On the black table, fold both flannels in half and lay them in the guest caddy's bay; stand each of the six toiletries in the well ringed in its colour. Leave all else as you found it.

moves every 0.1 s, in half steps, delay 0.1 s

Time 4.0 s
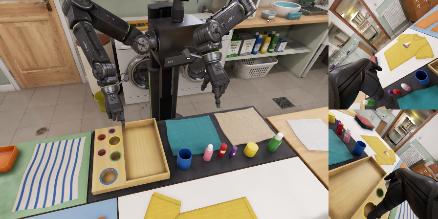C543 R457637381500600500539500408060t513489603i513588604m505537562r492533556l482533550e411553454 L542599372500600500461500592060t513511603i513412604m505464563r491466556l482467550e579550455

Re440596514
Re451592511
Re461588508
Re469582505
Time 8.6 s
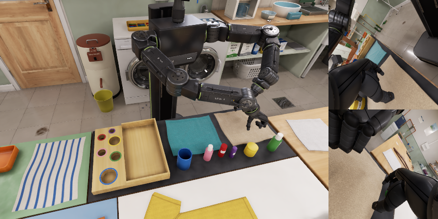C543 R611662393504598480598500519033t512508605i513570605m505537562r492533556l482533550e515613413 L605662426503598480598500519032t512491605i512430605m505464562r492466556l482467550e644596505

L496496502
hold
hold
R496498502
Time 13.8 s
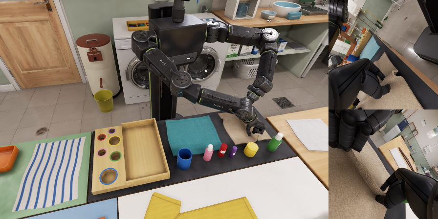C543 R613675393505598480597500524001t513524604i515537601m505537556r492533551l482534546e520619419 L605675426505598480597500524000t513474603i515460602m505464558r492466552l483467547e644599502

Rt505538479i507469477r500500498l500500498 Lt505466481i507530478m500500497r500500498l500500498
Rt505540478i508469475m500500498r500500498 Lt505465480i507531477r500500498l500500498
Rt505542477i508469473m500501498l500501498 Lt505463480i508532476m500500497r500500498
Rt506543476i508469472r500501499 Lt505462479i508533475r500500498l500500498
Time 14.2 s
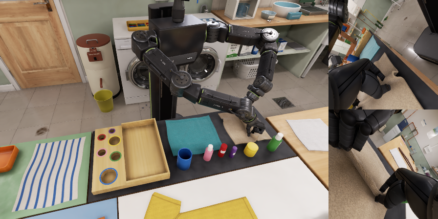C543 R613675393505598480597500524002t513522604i515534602m505537554r492533549l482534544e520619419 L605675426505598480597500524000t513474603i515461603m505464555r492466550l482467545e644599502

R496498502 L498498500t505461478i508534474m500499498r500499498l500499498
R496492502r499501499 L498492500t506460477i509534472
R496482502r499501499 L498482500i509534472r500499499
R496470502 L498470502t506458476i509534471m500499499r500499499l500499499
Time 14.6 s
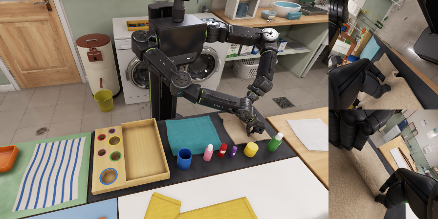C543 R613674393505598480597500524002t513522604i515534602m505538553r492534548l482535543e520619419 L605674426505598480597500524000t513475604i515463603m505463553r492466548l482466543e644599502

R496458502r500501499 L498458502
R496452502500498500500i508469472r500501499 L498454502
R498456502 L498456502r499499499
R498464502r500501500 L498466502i509535470
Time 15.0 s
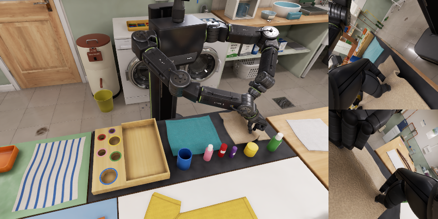C543 R613668393505598480597500524002t513522604i516534602m505538553r492535547l482535543e518617417 L605668426505598479597500524000t513475604i515462604m505462552r492465547l482465543e644597504

R498478502 L498480502
hold
hold
hold
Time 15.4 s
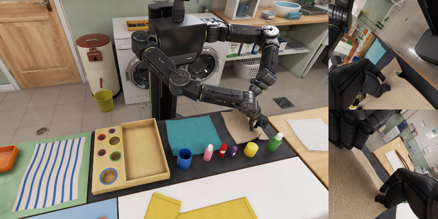C543 R613665393505598480597500525002t513522604i516534602m505538553r492536547l482535543e518615416 L605665426505598480597500524000t513475604i515462604m505462552r491464547l482465543e644596505

Ri508469472
hold
R496498504
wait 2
Li509535470
hold
Ri508469472
hold
R498490502 L496488500
R500478504 L496476500
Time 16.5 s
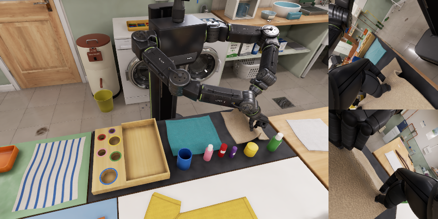C543 R613665393505598480597500525002t513522604i516534602m505538553r492536547l482535543e518615416 L605665426505598480597500524000t513475604i515462604m505462552r491464547l482465543e644596505

R503452506e502470496 L492452501
R507426513e505450492 L487426505
R504414535498498500500e498438484 L481414524500496500500
R497418562500494500500t506544476i508469472 L474418552500494500500
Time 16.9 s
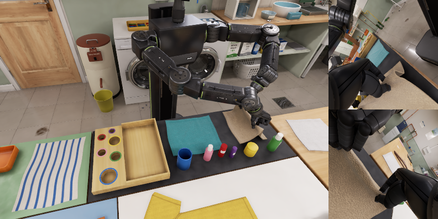C543 R614656394505598480597500525002t513522604i516534602m505538553r492536547l482535543e518608414 L604656426505598479597500524000t513475604i515462604m505462552r491464547l482465543e645593508

R489436585500492500500 L470436577500490500500
R482450595500490500500 L468452589500490500500i509535470
R483466585500492500500 L473468580502492500500
R485478565500494500500 L480478560502494500500
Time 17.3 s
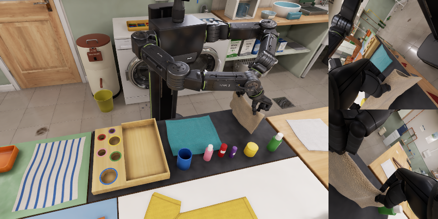C543 R613646406506598479596500528002t513522604i515535602m505538553r492536547l482535543e515602411 L600646437506598479596500529000t513475604i515462604m505462552r491464547l482465543e645592518

R490488537502496500500 L486488535
hold
hold
hold
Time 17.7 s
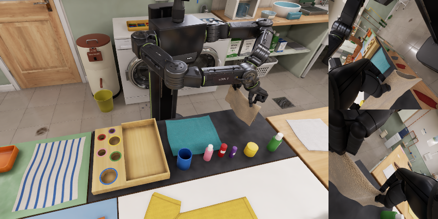C543 R612644414507598480595500531002t513522604i515535602m505538553r492536547l482535543e513601410 L597644444507598480595500531000t513475604i515462604m505462552r491464547l482465543e644593526

B500498499
B500491496
B501479491
R492498499 B501464485
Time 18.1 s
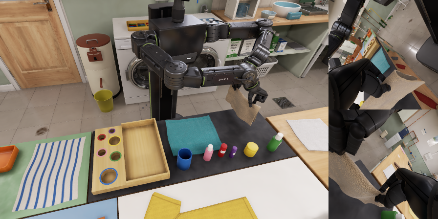C543 R611644414506598480595500531002t513522604i515535602m505538553r492536547l482535543e511601409 L597644444506598480595500531000t513475604i515462604m505462552r491464547l482465543e643593525

Li509535470 B502451480
Ri508469472 B502442476
B502437474
B501434473
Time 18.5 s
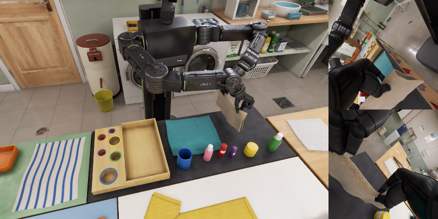C543 R588644401506598480597500526002t513522604i515535602m505538553r492536547l482535543e489601402 L576644432506598480597500526000t513475604i515462604m505462552r491464547l482465543e628592510

B501435473
B501439475
Ri508469472 B502447478
B502457482
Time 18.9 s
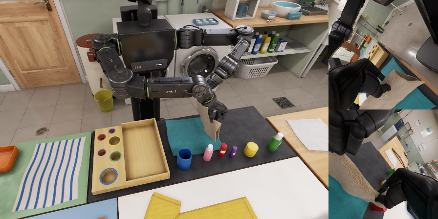C543 R556644385504598480598500518002t513522604i515535602m505538553r492536547l482535543e457601394 L545643417504598480598500519000t513475604i515462604m505462552r491464547l482465543e603593492

B501470487
B500484493
hold
Li509535470
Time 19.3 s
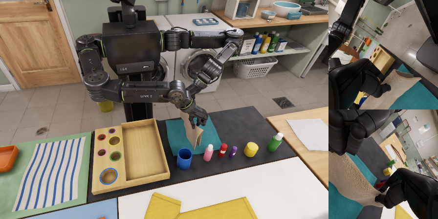C543 R538644377504598480599499514002t513522604i515535602m505538553r492536547l482535543e441601390 L529643409504598480599499515000t513475604i515462604m505462552r491464547l482465543e590593482

Ri508469472
hold
hold
hold
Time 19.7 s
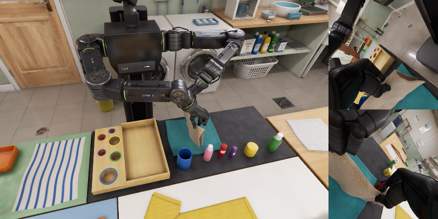C543 R539644378503598479599500514002t513522604i515535602m505538553r492536547l482535543e441601390 L530644410503598480599500515000t513475604i515462604m505462552r491464547l482465543e590593482

hold
hold
Ri508469472
hold
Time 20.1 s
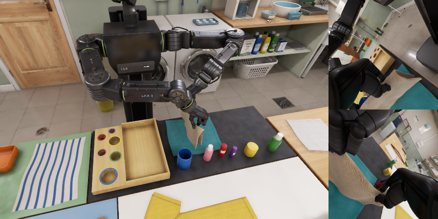C543 R539644378503598479599500514002t513522604i515535602m505538553r492536547l482535543e441601390 L530644410503598480599500515000t513475604i515462604m505462552r491464547l482465543e590593482

hold
hold
R484494500 L484494498
R468490497500498500500 L466490496500498500500
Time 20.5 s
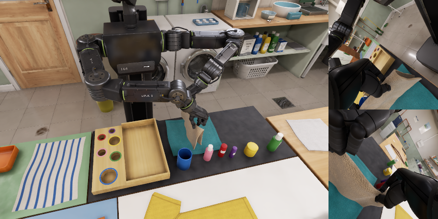C543 R539644378503598479599500514002t513522604i515535602m505538553r492536547l482535543e441601390 L530644410503598480599500515000t513475604i515462604m505462552r491464547l482465543e590593482

R439482489500494500500i508469472 L433482489500494500500i509535470
R413476485500492500500 L405476484500492500500
R393472481500490500500 L384472480500490500500
R386470478500490500500e396492479 L376470475498492500500e470454388
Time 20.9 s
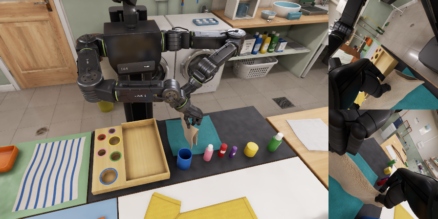C543 R531641376504598479599500517002t513522604i515535602m505538553r492536547l482535543e432601387 L521641408504598480598500517000t513475604i515462604m505462552r491464547l482465543e589590475

R387474464500490502500e399494485 L377476463498492502500e455452377
R391482448e408498492 L385484448498494502500e443456373
R401500429502496502500e426510498 L397502429e429470372
R412522418e439520502 L410520418e428490382
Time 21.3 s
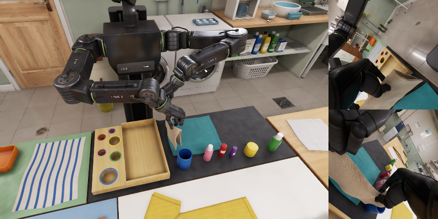C543 R512637370505598479598500522002t513522604i515535602m505538553r492536547l482535543e415600384 L501637402505598480598500522000t513475604i515462604m505462552r491464547l482465543e582583455

R423552429i508469472e449534505 L421552429
R431576452e453542507 L431576450
R433586473500500500500 L433588473
R429580482 L431582483
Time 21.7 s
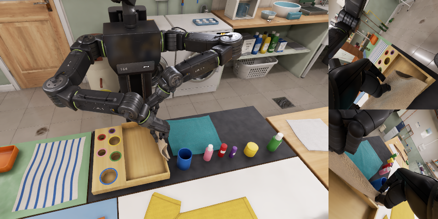C543 R498644358505598480597500523002t513522604i515535602m505538553r492536547l482535543e405605385 L487644390505598480597500522000t513475604i515462604m505462552r491464547l482465543e571583436

R431572487 L433574487
R435566487 L435566487i509535470
R441560490 L441562488
R445554490i508469472 L447558488
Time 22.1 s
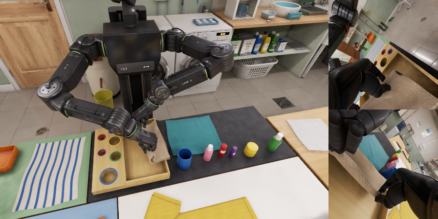C543 R487658355505598480597500523002t513522604i515535602m505538553r492536547l482535543e396612387 L475657387505598480597500522000t513475604i515462604m505462552r491464547l482465543e561590426

R453550491 L453552491
R457544491 L459544492
R464536494 L464536494
R472528495 L472530495
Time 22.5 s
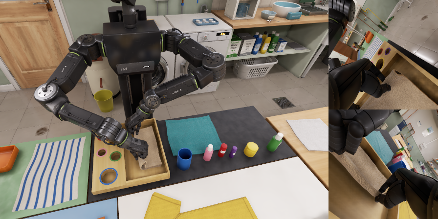C543 R478667353505598480597500523002t513522604i515535602m505538553r492536547l482535543e390616390 L466667384505598480597500523000t513475604i515462604m505462552r491464547l482465543e553598420

R482518498 L482518498
Ri508469472
hold
hold
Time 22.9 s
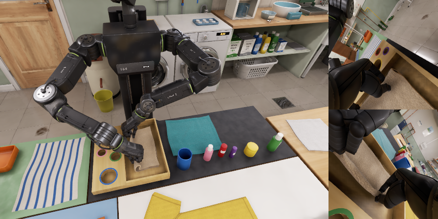C543 R474671352505598480597500523002t513522604i515535602m505538553r492536547l482535543e387618391 L462671383505598479597500523000t513475604i515462604m505462552r491464547l482465543e550601418

hold
Li509535470
R504498502 L502500502
Ri508469472 L504500502
R504498502
hold
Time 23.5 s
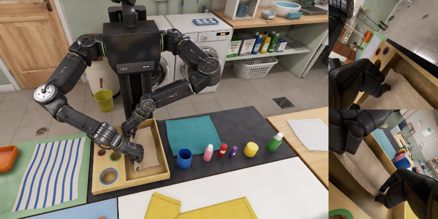C543 R474671352505598480597500523002t513522604i515535602m505538553r492536547l482535543e388618391 L463671383505598479597500523000t513475604i515462604m505462552r491464547l482465543e550601418

hold
hold
R498498502t505540480i507473477 L498498502500498500500t505462480i507531476m500500501r500500501l500500501
R494496501t502522493i502492494m500499504r500499503l500500501 L494498501502498500500t502481493i502511493m500501504r500501503e492492495
R488492499t500496500i498518503m500498507r500498507l501499505 L488494501t500507500i499485502m500500506r500502507l501501504
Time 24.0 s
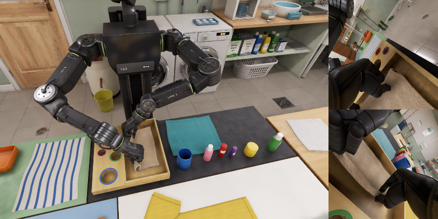C543 R474671352505598480597500523002t513522604i515535602m505538553r492536547l482535543e388618391 L463671383505598480597500523000t513475604i515462604m505462553r491464547l482465543e550601418

R484488498t499487500i497534503m500500505r500499505l501498506 L482488498t500517500i498468501m500501509r500501505l501502506
R484476498t500483500i498537501m500500505 L482476500t500520500i497465500
R486462499t500487500i499523500m500500502r500500502l500499503e488476497 L488462501t500514500i498478499m500501503r500500502
R490436501t500495500i500507500m500500503 L500436504t500505500i499489500m500500501
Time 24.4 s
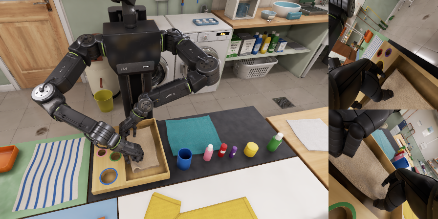C543 R472667351505598480597500523033t512509604i513571605m505536561r492534553l483533549e385616391 L460667383505598480597500524031t513492604i513433605m505463562r491466553l482467549e548599417

R500418504i500499500 L517416508t500500501i500494500r500500502l500500501
R531418515t500501500i500498500r500500501 L554418520500502500500t500499500i500501500
R566436525500502500500 L589436532i500502501r500500501e581448555
R601462537 L618464543500504500500
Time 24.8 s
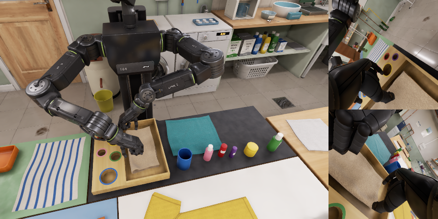C543 R473656352505598480597500523033t512508604i513571605m505537562r492534555l482532550e384611390 L464656384505598480597500523034t513492605i513428605m505463562r491466555l482467550e551592419

R618482545500504500500 L632484546500504500500
R626494548500504500500e597492478 L633496550500506500500
R625498550500506500500 L633500550
R625498550 L631502550502504498500
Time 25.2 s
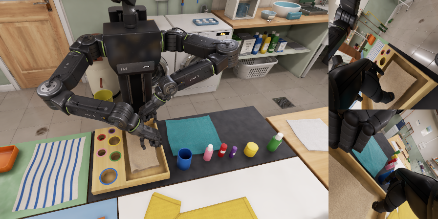C543 R493653359504598480598500521033t512508604i513571605m505537562r492534555l482532550e397609386 L486653392504598479598501520033t513492604i513430606m505463562r491466555l482467550e569588433

R623498549498506500500 L631502550502504498500
R626498548 L631502550502506498500e567514630
R626498548498504498500 L631500550e556514635
R626498548498504498500 L631500550500504498500
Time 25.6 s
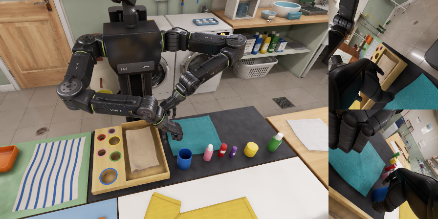C543 R515653367503598480598501518033t512508604i513571605m505537562r492534555l482532550e416608385 L509653400503598479598500518033t513492604i513430606m505463562r491466555l482467550e583590454

R622502547498504498500 L628504548500504498500
R610520544500504498500 L618522545500504498500
R593538538500504498500 L600540539502504498500
R562550525 L567552527
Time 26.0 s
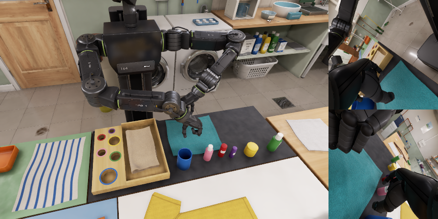C543 R535654375503598480599501515033t512508604i513571605m505537562r492534555l482532550e436608389 L530654408503598479599501516033t513492604i513430606m505463562r491466555l482467550e590594477

R531550513 L537550514
R510534503 L512534505
hold
L498504502
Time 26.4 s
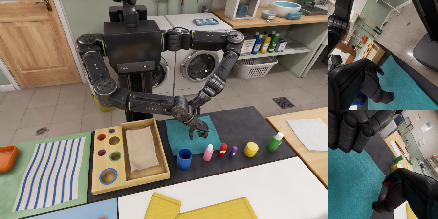C543 R542662377503598480599500514033t512508604i513571605m505537562r492534555l482532550e444612394 L537662410503598480599500515033t513492604i513430606m505463562r491466555l482467550e590597483

hold
hold
hold
R496498502
L496498500
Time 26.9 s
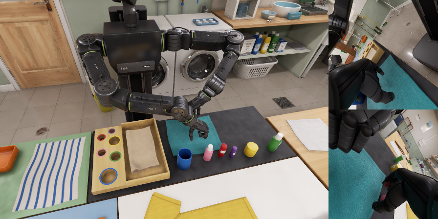C543 R542662377503598480599500514033t512508604i513571605m505537562r492534555l482532550e445613394 L537662410503598480599500515033t513492604i513430606m505463562r491466555l482467550e590597483

L494498499
hold
hold
L498498502
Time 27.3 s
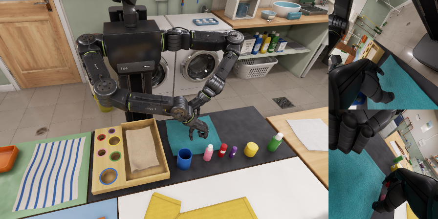C543 R542662377503598479599500514033t512508604i513571605m505537562r492534555l482532550e445613394 L536662410503598480599500515033t513492604i513430606m505463562r491466555l482467550e590597482

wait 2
R498516502500498500500t500498500i500502500e506502503 L498514502t500502500i500498499
R500534502 L498532500498498500500
R500552500500496500500t500498500 L498552500i500498500
R500558500500496500500 L498558500498496500500
R498554502 L496552502
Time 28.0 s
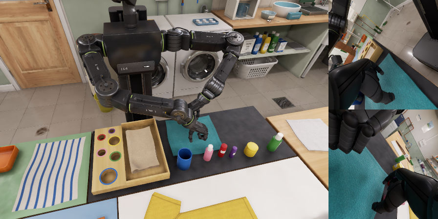C543 R542667377503598480599500516035t512507604i513572605m505537562r492534555l482532550e445614395 L536667410503598480599500516035t513493604i513428605m505463562r491466555l482467550e590598481

R500540502 L496540502e500502482
R498522502 L496522502
L498508502
hold
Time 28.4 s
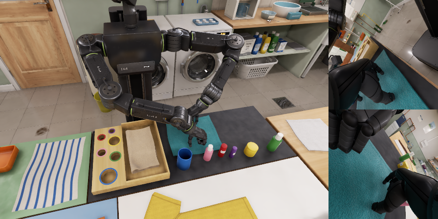C543 R542675377503598480599500517036t512506604i513572605m505537562r492534555l482532550e447619397 L536675410504598479599500517036t513493604i513428606m505463562r491466555l482467550e590599478

hold
R498500502
Rt500503500i500496500 Lt500496501i500502500
R498500500t500506500i500494500 Lt500494500i500504500
L498500504
Ri500494500 Lt500496500i500504500
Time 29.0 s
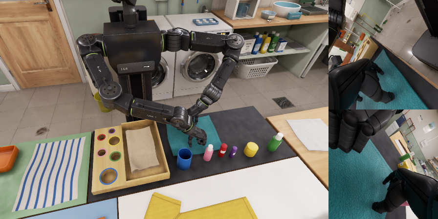C543 R542675377503598480599500517032t512509604i512570605m505537562r492534555l482532550e447619397 L536675410504598479599500517032t512490604i512429605m505463562r491466555l482467550e590599478

Rt500505500 Lt500496500i500505500
Ri500495500 Lt501496500
Ri500495500 Li501505500
Rt500505500i500495500 Lt501496500i501505500
Lt501496500
Ri501495500 Li500505500
Rt501505500 Lt500496500i500505500
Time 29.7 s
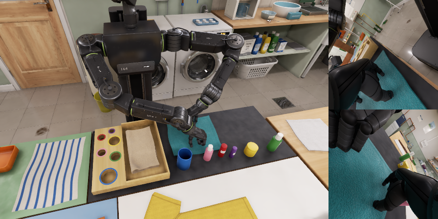C543 R542675376503598480599500517026t512512605i512565605m505537562r492534555l482532550e447619397 L536675410504598479599500517025t512487605i512435606m505463562r491466555l482467550e590599479

Ri500495500 Lt500495500i500505500
Ri500495500 Li501506500
Rt500505500 Lt501495500i501507500
Ri500495500 Lt501495500i501507500
Rt500505500i500494500 Lt501495500i500508500
R498502500t500506500 Lt501494499i500509499
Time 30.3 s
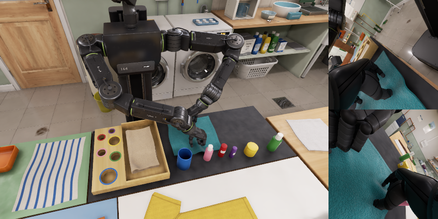C543 R542675376503598480599500517024t512514605i512564605m505537562r492534555l482532550e447619397 L536675410504598479599500517021t512484605i512438606m505463562r491466555l482467550e590599479

Ri501493500 Lt501494499i501510499
Rt501506500i501493500 Lt501494500i501510499
Rt500507499i500492499
Rt500507499i500496499 Lt501496500i501508499
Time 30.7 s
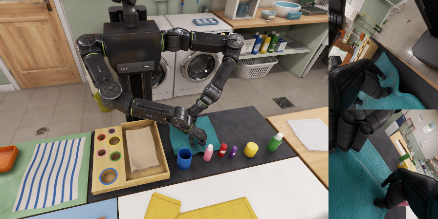C543 R542675376503598480599500517021t512516605i512562606m505537562r492534555l482532550e447619397 L536675410504598479599500517013t512479604i512445606m505463562r491466555l482467550e590599479

Rt500507499 Lt500494499i501508499
Lt501493499
Li501507500
Rt500506500i501498500 Lt501495500i501507499
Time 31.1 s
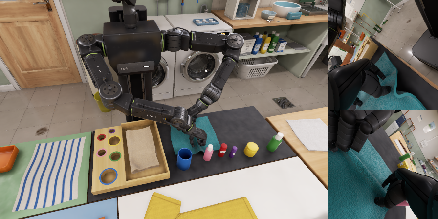C543 R542675376503598480599500517016t513520605i512560606m505537562r492534555l482532550e447619397 L536675410504598479599500517006t512475604i513450606m505463562r491466555l482467550e590599478

Lt500495500i501508498
Rt500504500 Lt500495500i501509498
Rt501518495i502482495m500500499r500500499l500500499 Lt500494500
Rt503533485i505467486m500500497r500500498l500500498 Lt501493500
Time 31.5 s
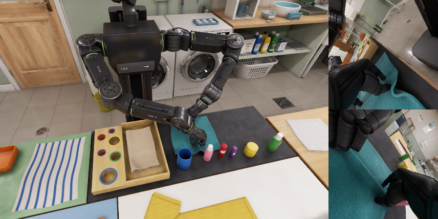C543 R542675376503598480599500517015t513521605i512560606m505537562r492534555l482532550e447619397 L536675410504598479599500517001t512472605i514455606m505463562r491466555l482467550e590599479

Rt506542476i508460477 Li500503499
Rt505532480i506471481m500500497r500500498l501500498 Lt502480493i503519492m500500499r500500499l500500499
Rm500500497r500500498l501501498 Lt504465482i507534480m500500497r500500497l501500498
Ri506471481r500500498 Lt507456470i510542467
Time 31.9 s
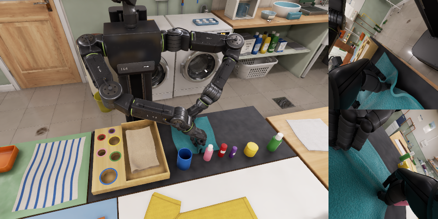C543 R542675376503598480599500517000t513533602i514547602m505537559r492534553l482532548e447619397 L536675410504598479599500517000t512470606i514455606m505463562r491466555l482467550e590599479

Rt505532479i506470480m500500497r500500498l500500498 Lt507457471m500500497l501499498
Rt505533479i507469480r500500498l500500498 Li510541467m500500497r500500498l501500498
Ri507469479m500500498r500500498 Lr500500498
R498498502i507468479m500500498r500500498l500500498 L498498500m500500497r500500498l500500498
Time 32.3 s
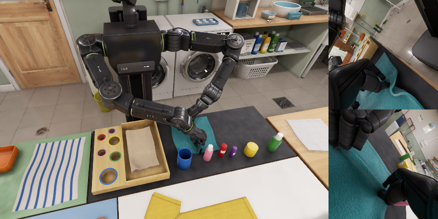C543 R542675376503598480599500517000t513533602i514547603m505537555r492534550l482533545e447619397 L536675410504598479599500517000t512468605i514455606m505463557r491466552l483467547e590599479

R498496502t505534478m500500498r500501498l500501498 L498496500r500500498l500500498
R498486502t506534478 L498488500m500500498r500500498
R498476502i508468478m500501498 L498476502m500500498r500499498l500499498
R496462502t506535478m500501499r499501499l500501499 L498462502m500500498r500499498
